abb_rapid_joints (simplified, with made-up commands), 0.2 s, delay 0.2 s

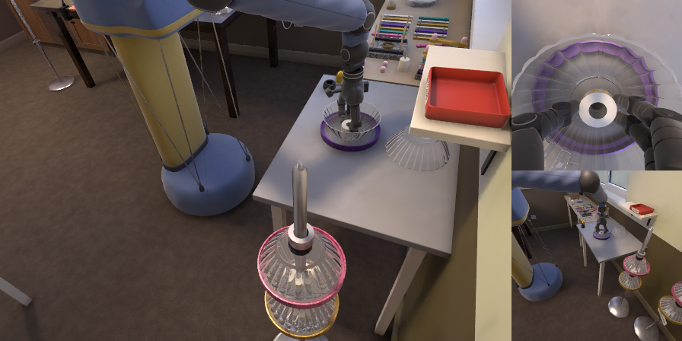R joints 89 21 -114 84 -64 -1 29, 836 -75 773, 5 1 -100, -56 83 -2, 49, tips 0 -37 176, 15 34 178, -15 36 178. Torso joints 734. Base. Camera 1082 -972 1500, -42 56 -71, 85 51 -10
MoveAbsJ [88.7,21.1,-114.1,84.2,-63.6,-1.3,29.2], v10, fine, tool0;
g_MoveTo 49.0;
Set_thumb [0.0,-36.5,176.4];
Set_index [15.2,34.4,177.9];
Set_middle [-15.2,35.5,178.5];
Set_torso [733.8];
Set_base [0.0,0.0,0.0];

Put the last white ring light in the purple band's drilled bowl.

MoveAbsJ [88.2,21.1,-114.2,83.9,-63.3,-1.6,29.0], v10, fine, tool0;
g_MoveTo 53.8;
Set_thumb [0.0,-39.7,176.7];
Set_index [15.2,37.6,177.7];
Set_middle [-15.2,38.9,178.6];
